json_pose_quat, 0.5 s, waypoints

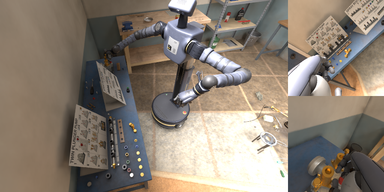R 553 -534 942, 36 -6 -93, -3 -100 5, 6, tips 18 32 106, 18 62 108, 6 43 74, -10 40 66, -22 39 59. L 419 460 1153, 0 0 -100, -88 48 0, 23, tips 17 -21 106, 16 -73 108, 6 -44 74, -10 -40 66, -21 -39 60. Base. Camera 874 774 1860, -32 -55 -77, -84 54 -4
{"right": {"position": [0.553, -0.534, 0.942], "rotation": [0.028, 0.982, -0.012, 0.185], "gripper": 0.006, "thumb": [0.018, 0.032, 0.106], "index": [0.018, 0.062, 0.108], "middle": [0.006, 0.043, 0.074], "ring": [-0.010, 0.040, 0.066], "little": [-0.022, 0.039, 0.059]}, "left": {"position": [0.419, 0.460, 1.153], "rotation": [0.001, -0.512, 0.859, -0.002], "gripper": 0.023, "thumb": [0.017, -0.021, 0.106], "index": [0.016, -0.073, 0.108], "middle": [0.006, -0.044, 0.074], "ring": [-0.010, -0.040, 0.066], "little": [-0.021, -0.039, 0.060]}, "base": [0.000, 0.000, 0.000]}

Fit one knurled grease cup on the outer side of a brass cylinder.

{"right": {"position": [0.553, -0.535, 0.963], "thumb": [0.017, 0.032, 0.107], "index": [0.017, 0.062, 0.108], "little": [-0.021, 0.039, 0.060]}}
